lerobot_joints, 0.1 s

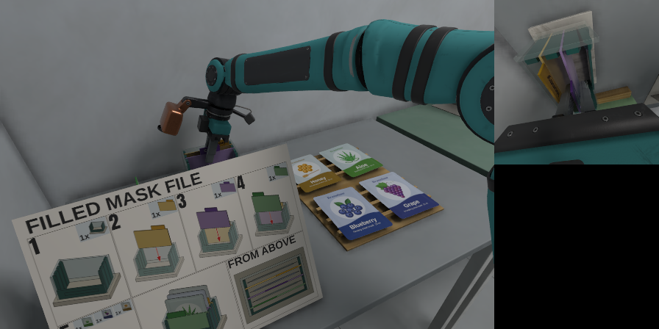R joints -35 17 88 19 68 -73, 671 506 98, -7 31 -95, -98 -21 0, 13. Camera -15 463 527, 82 -8 -56, -13 -99 -5
{"j1.pos": -34.9, "j2.pos": 17.0, "j3.pos": 88.3, "j4.pos": 18.6, "j5.pos": 68.1, "j6.pos": -73.4, "grip.pos": 11}

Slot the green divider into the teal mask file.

{"j1.pos": -35.1, "j2.pos": 16.6, "j3.pos": 84.3, "j4.pos": 17.8, "j5.pos": 71.8, "j6.pos": -70.2, "grip.pos": 11}
